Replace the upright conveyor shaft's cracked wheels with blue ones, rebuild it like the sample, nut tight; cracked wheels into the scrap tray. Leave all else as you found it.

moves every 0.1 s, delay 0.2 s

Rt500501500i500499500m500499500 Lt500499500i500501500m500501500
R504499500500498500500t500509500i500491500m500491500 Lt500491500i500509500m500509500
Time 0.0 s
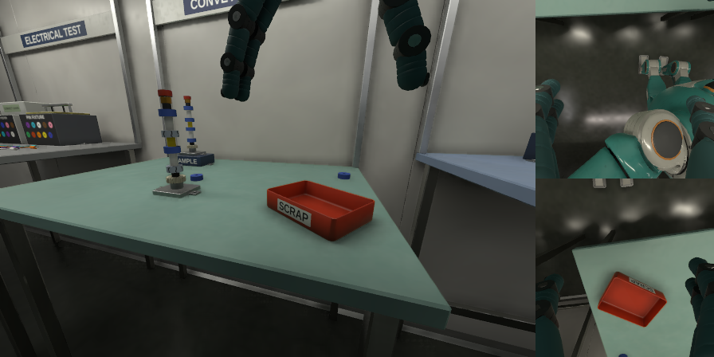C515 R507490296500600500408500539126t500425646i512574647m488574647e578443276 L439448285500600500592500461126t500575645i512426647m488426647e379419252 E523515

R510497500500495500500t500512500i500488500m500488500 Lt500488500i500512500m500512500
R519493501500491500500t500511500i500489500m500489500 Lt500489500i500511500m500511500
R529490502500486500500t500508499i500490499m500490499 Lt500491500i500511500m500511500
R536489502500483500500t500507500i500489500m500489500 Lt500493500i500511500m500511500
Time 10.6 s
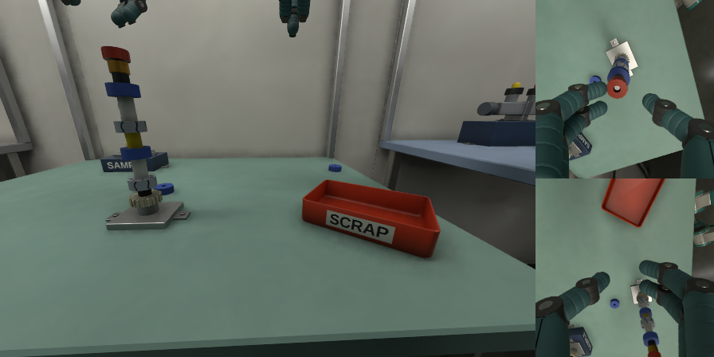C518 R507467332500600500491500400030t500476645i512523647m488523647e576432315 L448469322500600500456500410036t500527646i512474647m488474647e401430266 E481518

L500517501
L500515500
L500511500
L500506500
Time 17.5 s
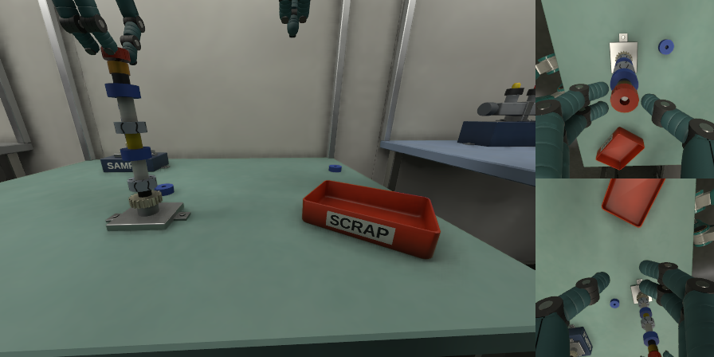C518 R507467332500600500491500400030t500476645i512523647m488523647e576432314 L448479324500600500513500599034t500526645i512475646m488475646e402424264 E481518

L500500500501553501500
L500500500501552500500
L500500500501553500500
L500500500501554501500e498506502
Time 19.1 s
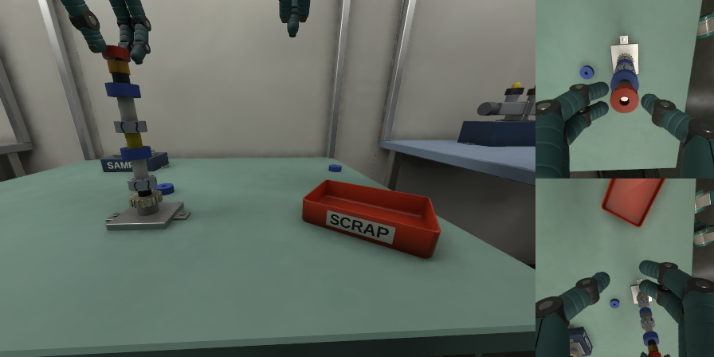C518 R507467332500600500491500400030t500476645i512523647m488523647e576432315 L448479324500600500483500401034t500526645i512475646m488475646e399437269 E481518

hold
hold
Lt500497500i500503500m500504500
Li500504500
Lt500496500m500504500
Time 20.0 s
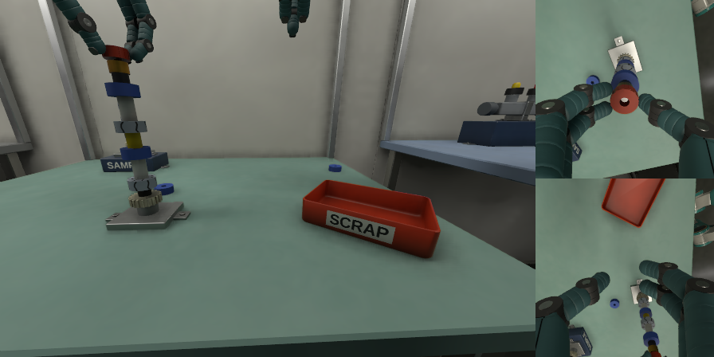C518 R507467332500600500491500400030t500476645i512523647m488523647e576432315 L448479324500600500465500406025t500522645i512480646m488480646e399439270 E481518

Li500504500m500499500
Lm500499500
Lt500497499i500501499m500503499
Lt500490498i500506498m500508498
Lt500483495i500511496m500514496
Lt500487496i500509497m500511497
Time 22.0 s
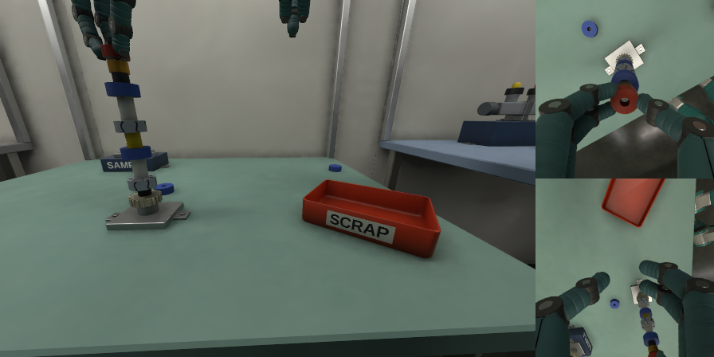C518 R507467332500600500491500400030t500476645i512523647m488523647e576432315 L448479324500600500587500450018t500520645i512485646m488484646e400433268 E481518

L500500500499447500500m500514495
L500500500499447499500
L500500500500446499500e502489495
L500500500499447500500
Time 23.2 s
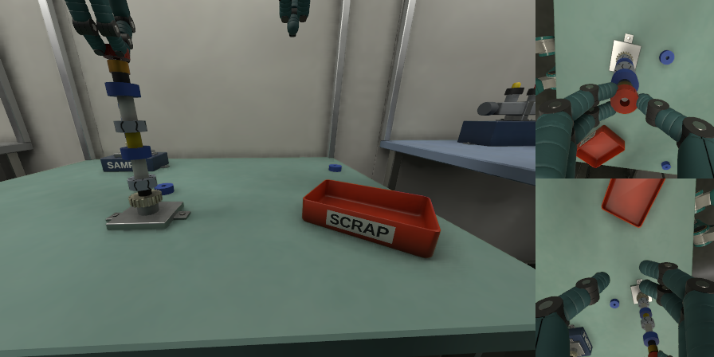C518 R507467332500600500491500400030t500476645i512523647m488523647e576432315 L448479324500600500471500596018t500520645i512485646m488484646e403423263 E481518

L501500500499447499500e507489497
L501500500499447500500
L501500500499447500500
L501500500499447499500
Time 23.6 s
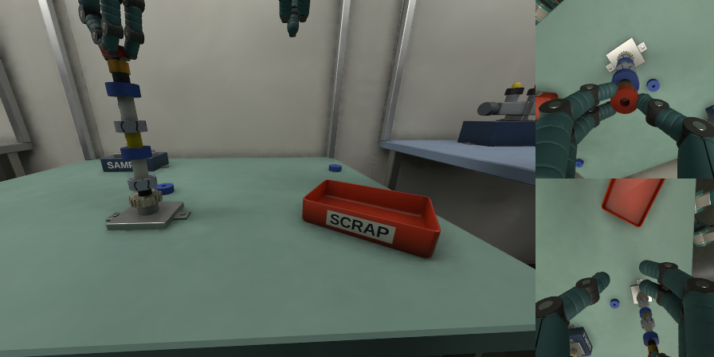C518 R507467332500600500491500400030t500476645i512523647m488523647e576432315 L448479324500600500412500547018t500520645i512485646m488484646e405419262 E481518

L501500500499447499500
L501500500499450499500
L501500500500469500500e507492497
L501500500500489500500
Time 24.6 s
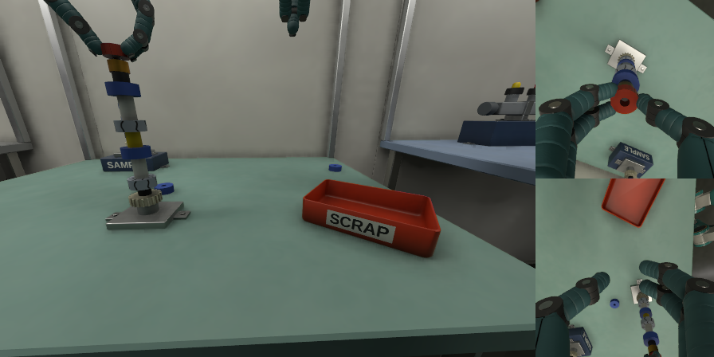C518 R507467332500600500491500400030t500476645i512523647m488523647e576432315 L448479324500600500412500452018t500520645i512485646m488484646e409413259 E481518

L501500500500522500500t500503500i500497500m500497500
L500501500501542500500t500504500i500496500m500496500
L500501500501552500500t500505500i500493500m500493500
L500500500501553501500t500505500
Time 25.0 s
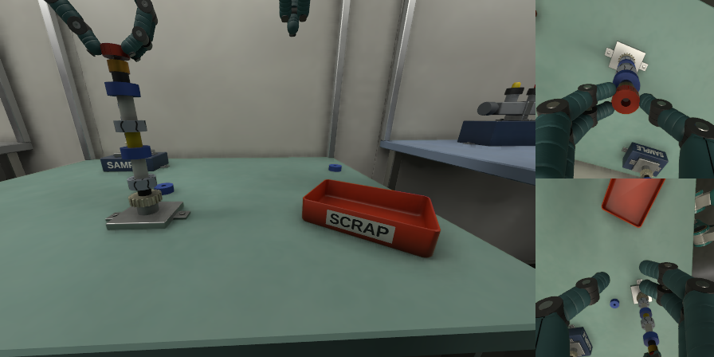C518 R507467332500600500491500400030t500476645i512523647m488523647e576432315 L448479324500600500404500474024t500524645i512483646m488481647e409414260 E481518

L499500500501553501500t500501500i500495500e495507503
L499500500501553501500t500499500
L500500500501553500500
L500501500501553500500
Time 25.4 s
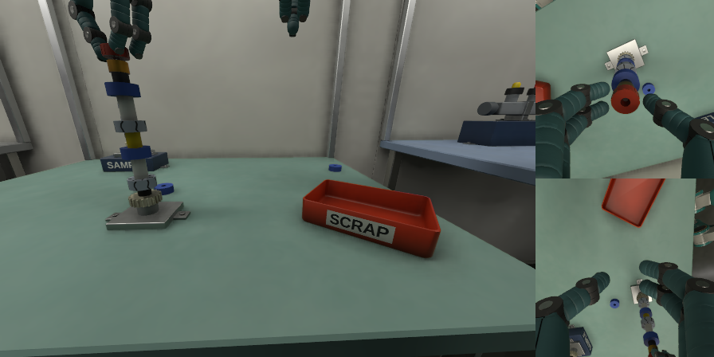C518 R507467332500600500491500400030t500476645i512523647m488523647e576432315 L448479324500600500414500550035t500528645i512476646m488475647e405418261 E481518

L500500500501553501500
L500500500501553501500e498507504
L500500500500553501500
L500500500501553500500
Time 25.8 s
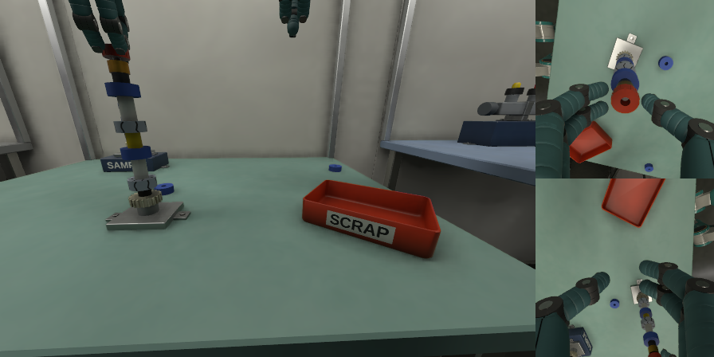C518 R507467332500600500491500400030t500476645i512523647m488523647e576432315 L448479324500600500476500597034t500526645i512475646m488475647e403423263 E481518

L500500500501553500500
L499500500501553501500e498507503
L500500500501554501500
L501500500500553501500
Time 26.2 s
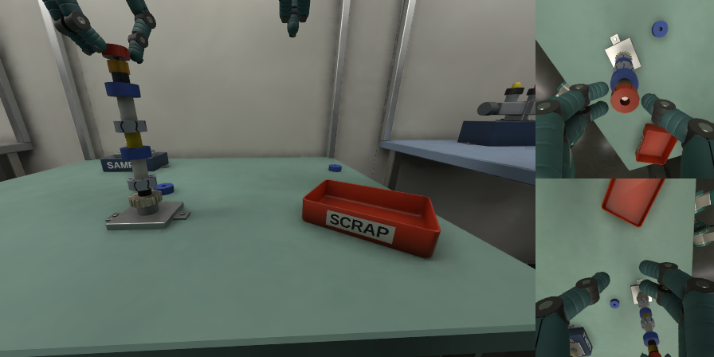C518 R507467332500600500491500400030t500476645i512523647m488523647e576432315 L448479324500600500552500586034t500526645i512475646m488475647e401427265 E481518

L500500500500553501500
L500500500501553500500e498505502
L499500500501553500500
L500500500501553500500
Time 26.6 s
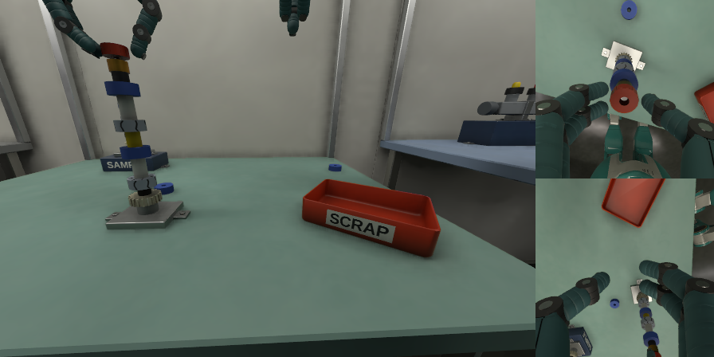C518 R507466332500600500491500400030t500476645i512523647m488523647e576432315 L448479324500600500597500523034t500526645i512475646m488475647e401430266 E481518

L500501500500553501500
L500500500500553501500
L500500500500553500500e499504501
L500500500501553500500
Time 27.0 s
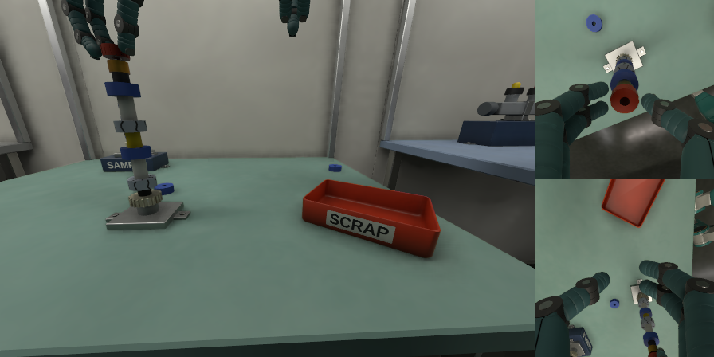C518 R507467332500600500491500400030t500476645i512523647m488523647e576432315 L448479324500600500584500446034t500526645i512475646m488475647e400433268 E481518

L500500500501553501500
L500501500501553501500
L500500500500553500500
L500500500500549500500
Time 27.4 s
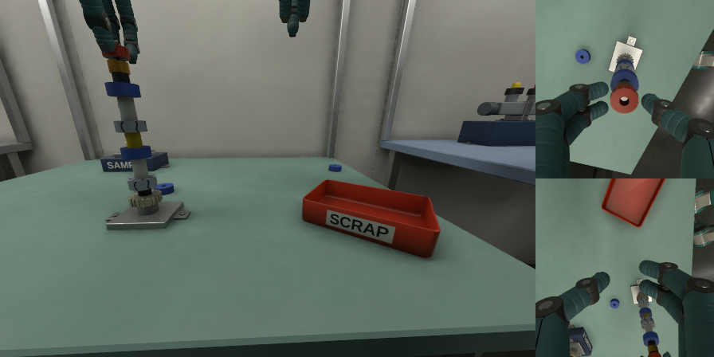C518 R507467332500600500491500400030t500476645i512523647m488523647e576432315 L448479324500600500521500402034t500526645i512475646m488475647e399436269 E481518

L500500500500531500500e501500501
L500500500500511501500
hold
L500500500500500500500
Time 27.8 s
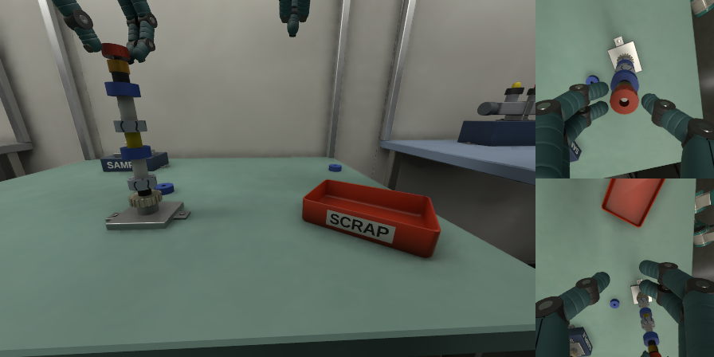C518 R507467332500600500491500400030t500476645i512523647m488523647e576432315 L448479324500600500465500406034t500526645i512475646m488475647e399438270 E481518

hold
Lt500496500i500503500m500504500
Lt500495500i500504500m500505500
Lt500495500m500505500
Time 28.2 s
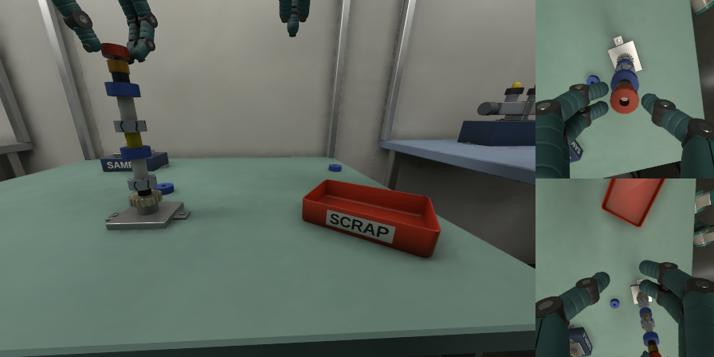C518 R507467332500600500491500400030t500476645i512523647m488523647e576432315 L448479324500600500464500407034t500526645i512475646m488475647e399438269 E481518

Lt500495500i500504500m500505500
Lt500495500i500504500m500505500
Lt500501500i500504500m500505500
L500500500500497500500t500501500i500504501m500501500
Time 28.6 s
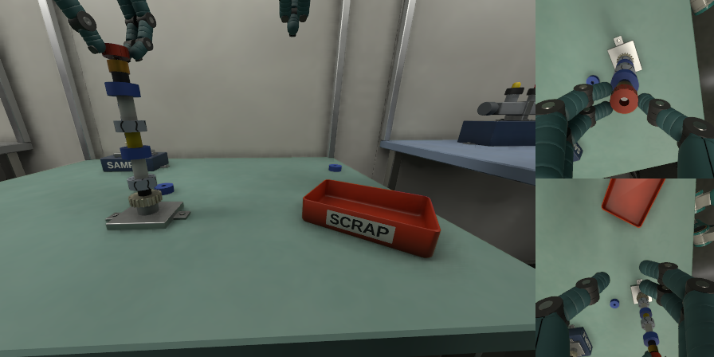C518 R507467332500600500491500400030t500476645i512523647m488523647e576432315 L448479324500600500464500407024t500521646i512480646m488481647e399438269 E481518

L500500500500478500500i500504500
L500500500500458499500i500501500
L500500500500449499500t500492498i500504498m500507498
L500500500499447500500t500486495i500509496m500512496
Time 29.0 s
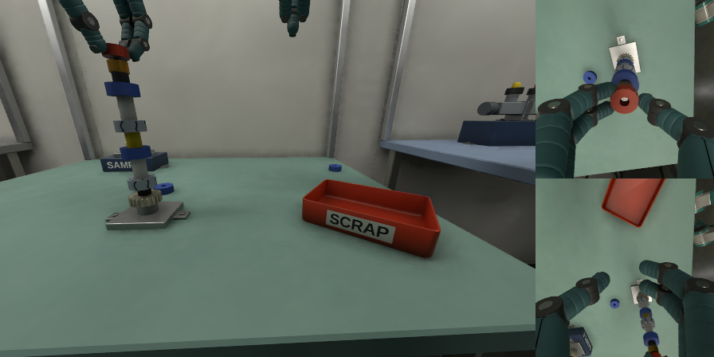C518 R507467332500600500491500400030t500476645i512523647m488523647e576432315 L448479324500600500486500401022t500522646i512483647m488482647e399437269 E481518

L500499500499447500500t500480492i500514495m500516494
L499499500500447499500t500483493i500512495m500514495e500491496
L499499500500447499500t500487495i500509497m500510496
L500499500499446499500t500486495m500511496
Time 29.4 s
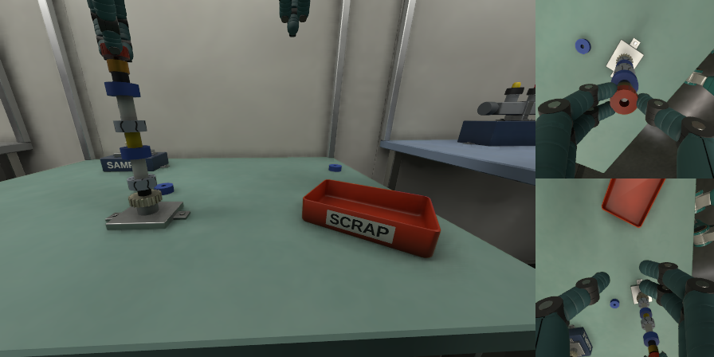C518 R507467332500600500491500400030t500476645i512523647m488523647e576432314 L448479324500600500560500420018t500519645i512485646m488484646e400436269 E481518

L500499500499446500500t500484494i500511496m500512496
L500499499499447500500t500486494i500509496m500511496e502490496
L500498499500447499500t500487495i500508497m500510497
L500498499500447499500i500509496m500511496
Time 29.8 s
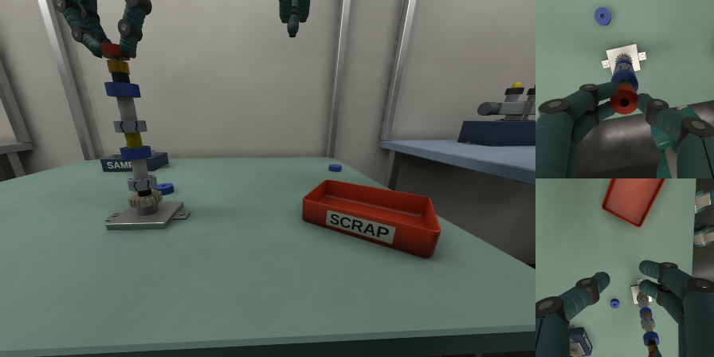C518 R507467332500600500491500400030t500476645i512523647m488523647e576432314 L448479324500600500599500487018t500519645i512485646m488484646e400433267 E481518

L500498499499447499500t500484494i500511496m500512496
L500498499499447499500t500482493i500512496m500514495
L501498499499446500500t500481492i500513495m500514494e504489495
L501498499499447500500
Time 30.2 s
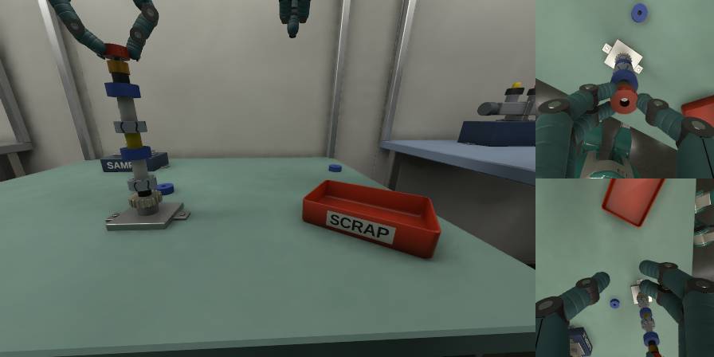C518 R507467332500600500491500400030t500476645i512523647m488523647e576432314 L448479324500600500579500562018t500519645i512485646m488484647e401429266 E481518

L501498499500447499500
L501498499500447499500
L501498499499447499500e505489496
L501498500499447500500
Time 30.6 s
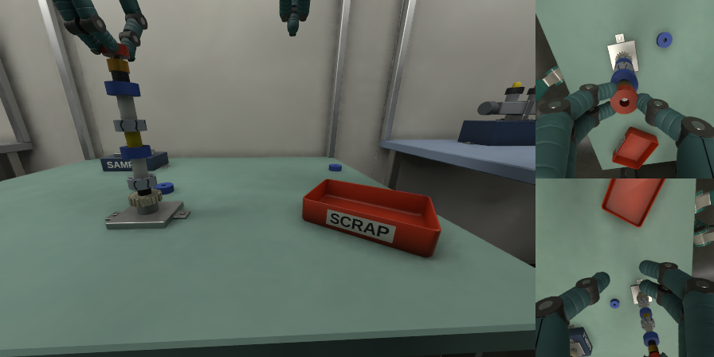C518 R507466332500600500491500400030t500476645i512523647m488523647e576432314 L448478324500600500510500599018t500519645i512485646m488484646e402425264 E481518

L501498500499447500500
L501498500500447499500
L501498500500447499500
L502497500499446499500e507488495
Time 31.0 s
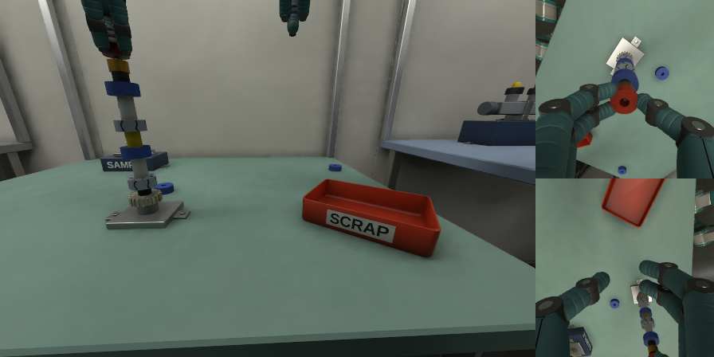C518 R507466332500600500491500400030t500476645i512523647m488523647e576432315 L448478324500600500437500577018t500519645i512485646m488484646e404421263 E481518

L502497500499447499500
L501497500499447500500
L501497500499447500500
L501497501500451499500
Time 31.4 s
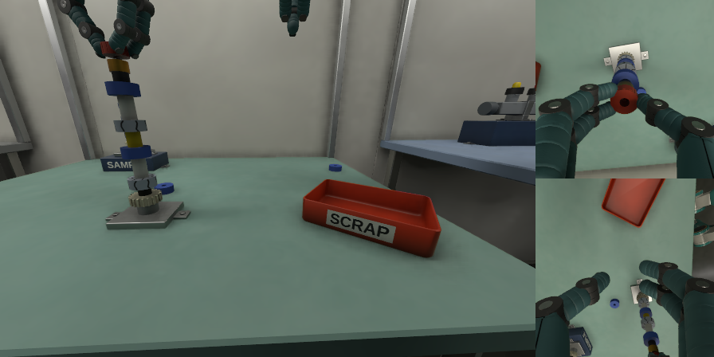C518 R507467332500600500491500400030t500476645i512523647m488523647e576432315 L448478324500600500400500508018t500519645i512485646m488484646e406417261 E481518

L501497500500469499500
L501498500500489500500
hold
hold
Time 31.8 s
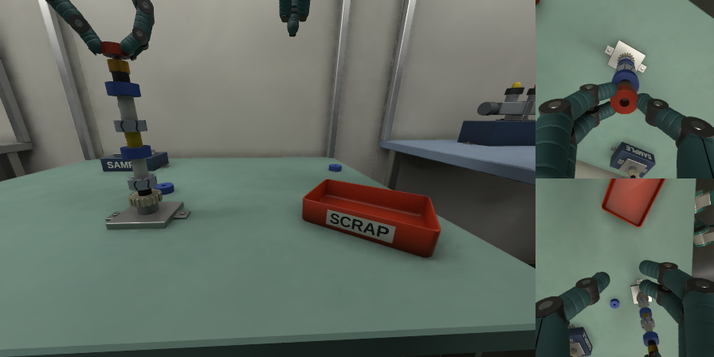C518 R507467332500600500491500400030t500476645i512523647m488523647e576432315 L448478324500600500412500453018t500519645i512485646m488484646e409413259 E481518

Lt500486494i500509497m500511496
L500499500t500495498i500503499m500504499
Lt500501500i500499500m500499500
L501498501500504500500t500502500i500498500m500498500
L501499501500522500500t500503500i500497500m500497500e498502501
L500500500501542500500t500503500i500496500m500496500
L499501499501552500500t500504500i500493500m500493500
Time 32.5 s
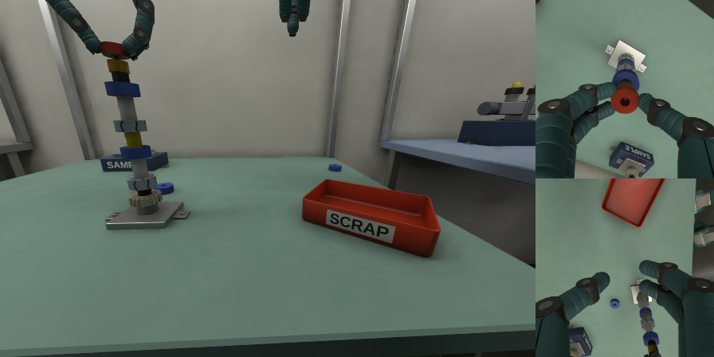C518 R507467332500600500491500400030t500476645i512523647m488523647e576432315 L448478324500600500411500455022t500522646i512483646m488483647e409413260 E481518

L499502500501553501500t500504499
L500501500501553501500t500502500
L500500500500553501500t500499500i500498500e497508504
L500500500501553501500
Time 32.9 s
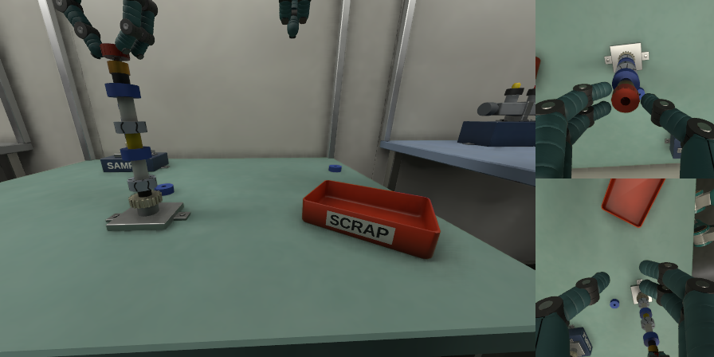C518 R507467332500600500491500400030t500476645i512523647m488523647e576432314 L448478324500600500403500523032t500527646i512478646m488477647e406417261 E481518

L500500500501553501500t500499500
L500500500501554500500
L499500500500553500500
L499500500501553501500e497507503
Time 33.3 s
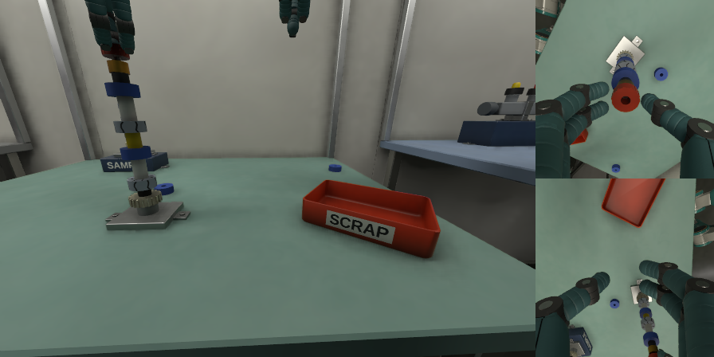C518 R507467332500600500491500400030t500476645i512523647m488523647e576432315 L448478324500600500448500585033t500526646i512476646m488475647e404421263 E481518

L500500500501553501500
L501499500501553501500
L500500500501553500500
L500500500501553500500e497507502
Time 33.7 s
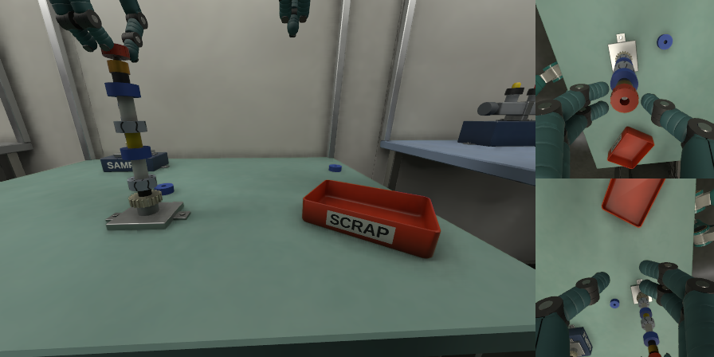C518 R507467332500600500491500400030t500476645i512523647m488523647e576432314 L448478324500600500525500597033t500526646i512476646m488475647e402425264 E481518

L500500499500554501500
L500500500501553501500
L500500500501553500500
L499500500501553501500e498506502
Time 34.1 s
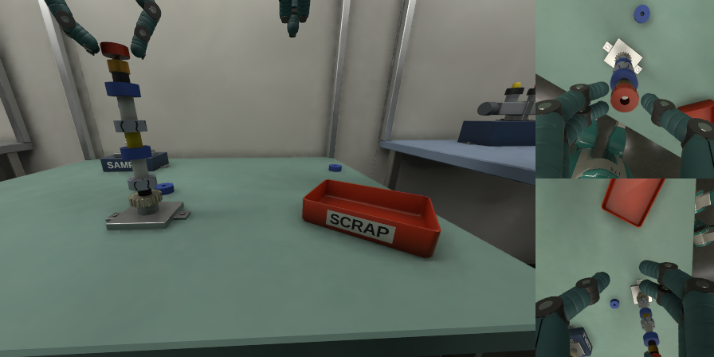C518 R507467332500600500491500400030t500476645i512523647m488523647e576432315 L448478324500600500587500550033t500526646i512476646m488475647e401429266 E481518

L500500500501554501500
L500500500500554501500
L500501500500553501500e500506503
L500501500500552500500
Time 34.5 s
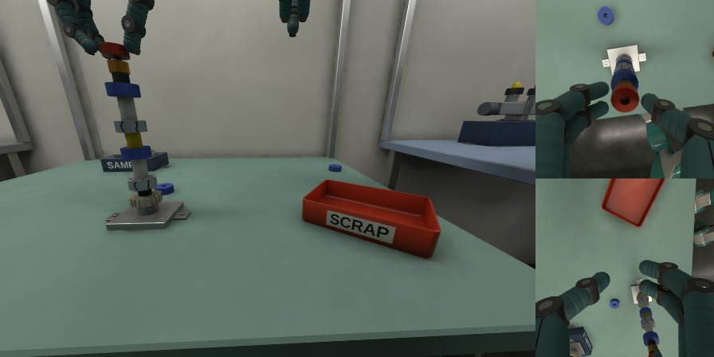C518 R507467332500600500491500400030t500476645i512523647m488523647e576432315 L448478324500600500596500473033t500526646i512476646m488475647e400432267 E481518

L500500500501554500500
L500499500501554500500
L500500500500554501500e500505502
L500500500501553501500
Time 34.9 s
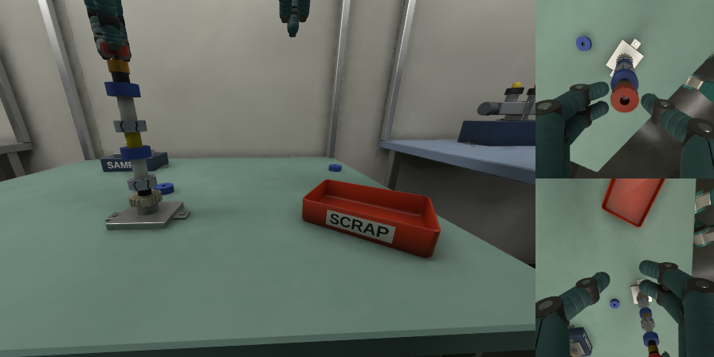C518 R507467332500600500491500400030t500476645i512523647m488523647e576432315 L448478324500600500548500412033t500526646i512476646m488475647e399435268 E481518

L501500500501549501500
L500500500500531500500
L500500501500511500500
L500500500500502500500
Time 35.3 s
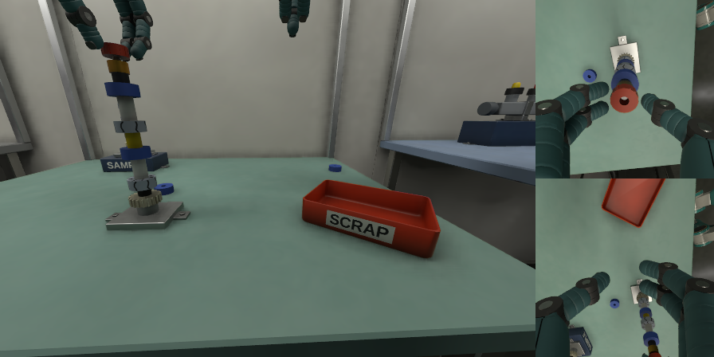C518 R507467332500600500491500400030t500476645i512523647m488523647e576432315 L448478324500600500473500404033t500526646i512476646m488475647e399438270 E481518

hold
L500500500
Lt500496500i500504500m500504500
Lt500495500m500505500
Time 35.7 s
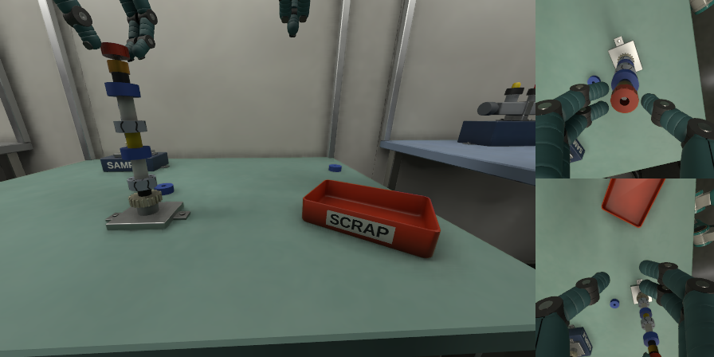C518 R507467332500600500491500400030t500476645i512523647m488523647e576432315 L448478324500600500463500407033t500526646i512476646m488475647e399439270 E481518

Lt500495500i500504500m500505500
Lt500495500i500504500m500505500
Lt500499500i500504500m500505500
Li500504500m500505500
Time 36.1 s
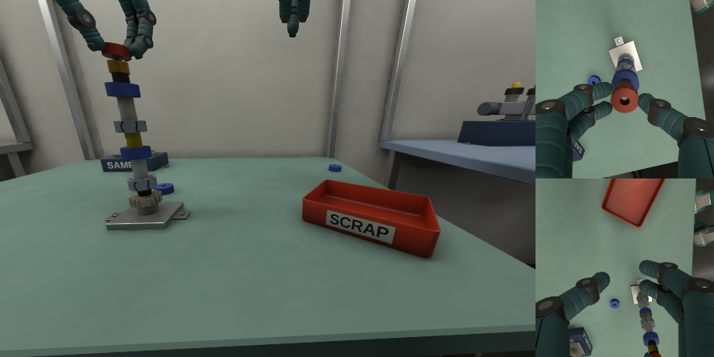C518 R507467332500600500491500400030t500476645i512523647m488523647e576432315 L448478324500600500463500407025t500522646i512479646m488480647e399439270 E481518

L500500500500496500500i500504501m500501500
L500500500500478500500i500505500
L500500500499458500500t500495499i500502500m500504499e501492497
L500500500499448499500t500488496i500506497m500510497
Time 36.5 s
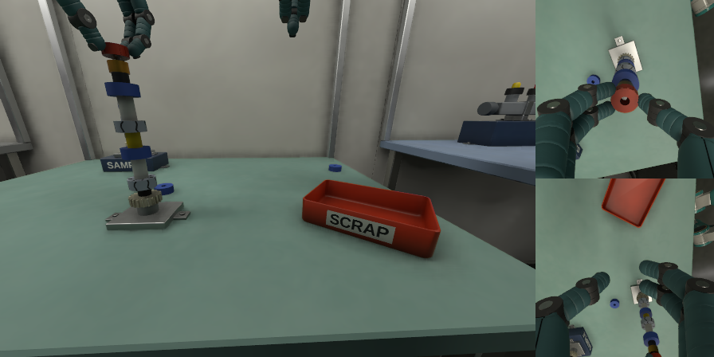C518 R507467332500600500491500400030t500476645i512523647m488523647e576432315 L448478324500600500469500405022t500522646i512483647m488482647e399439270 E481518

L499500500500447499500t500483494i500509496m500513495
L499500500500447500500t500486495m500512496
L500499500499447500500t500485495i500509497m500512496
L500499500499446499500t500484494i500511496m500513496
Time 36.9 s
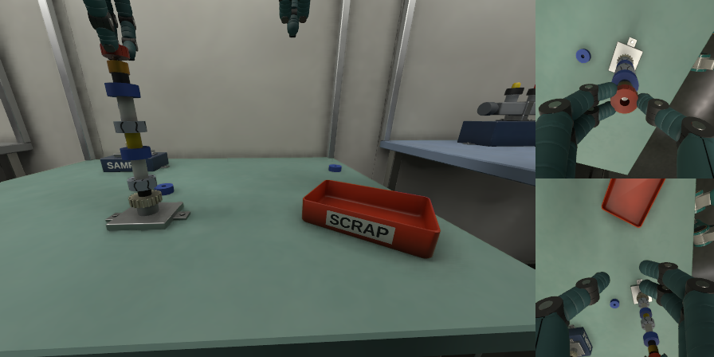C518 R507467332500600500491500400030t500476645i512523647m488523647e576432315 L448478324500600500542500409019t500520646i512484646m488484647e400436269 E481518

L500499499499446499500t500483493m500514495e501491496
L500499499500446500500
L500499499499447500500t500482492i500512495m500515494
L500499499499447499500t500480492i500514495m500516494
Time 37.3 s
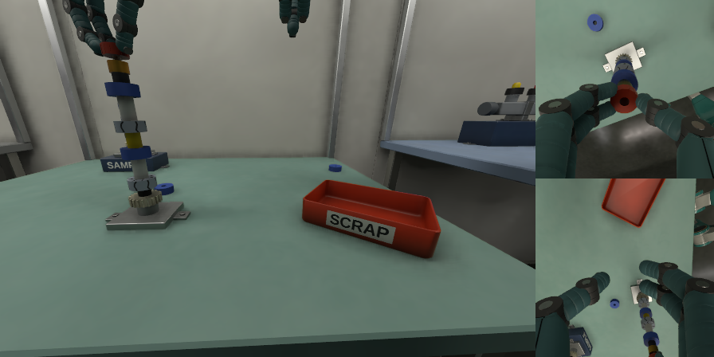C518 R507467332500600500491500400030t500476645i512523647m488523647e576432314 L448478324500600500595500468018t500520646i512484646m488484647e400433268 E481518

L500499499500447499500e502490496
L500499499500447499500
L501498499499447499500
L501498499499447499500
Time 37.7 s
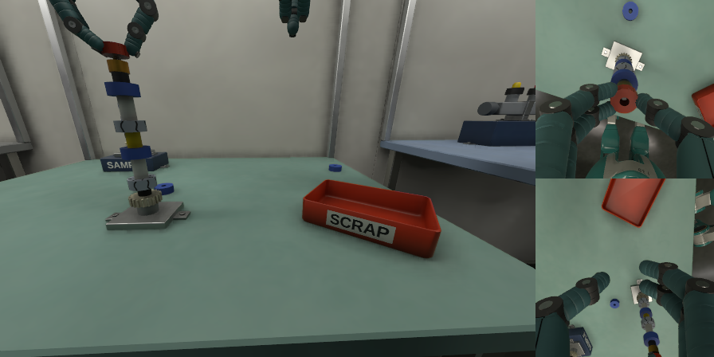C518 R507467332500600500491500400030t500476645i512523647m488523647e576432314 L448478324500600500589500545018t500519645i512485646m488484647e401429266 E481518

L501499499499446500500e504489496
L501498499500447500500
L501498499500447499500
L501498499500447499500
